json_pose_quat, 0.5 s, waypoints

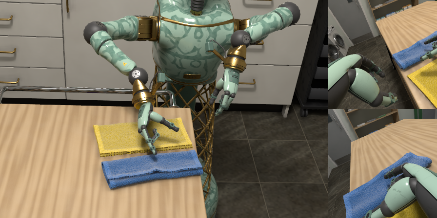R 573 -126 916, 47 73 -49, 77 -61 -18, 61, tips 13 -11 103, 13 89 104, 6 37 62. L 478 17 961, 7 -42 -91, -98 -18 0, 24, tips 13 -14 104, 13 -65 105, 6 -36 62. Camera 1692 -258 1869, -79 9 -60, 5 100 7
{"right": {"position": [0.573, -0.126, 0.916], "rotation": [0.286, -0.796, -0.334, -0.416], "gripper": 0.061, "thumb": [0.013, -0.011, 0.103], "index": [0.013, 0.089, 0.104], "middle": [0.006, 0.037, 0.062]}, "left": {"position": [0.478, 0.017, 0.961], "rotation": [0.139, 0.749, -0.627, 0.165], "gripper": 0.024, "thumb": [0.013, -0.014, 0.104], "index": [0.013, -0.065, 0.105], "middle": [0.006, -0.036, 0.062]}}

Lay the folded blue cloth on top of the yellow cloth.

{"right": {"position": [0.583, -0.176, 0.917], "rotation": [0.221, -0.804, -0.412, -0.368], "gripper": 0.033, "thumb": [0.013, 0.008, 0.105], "index": [0.013, 0.068, 0.105], "middle": [0.006, 0.036, 0.061]}, "left": {"position": [0.514, -0.020, 0.944], "rotation": [0.146, 0.748, -0.612, 0.213], "gripper": 0.025, "thumb": [0.013, -0.013, 0.104], "middle": [0.006, -0.036, 0.063]}}
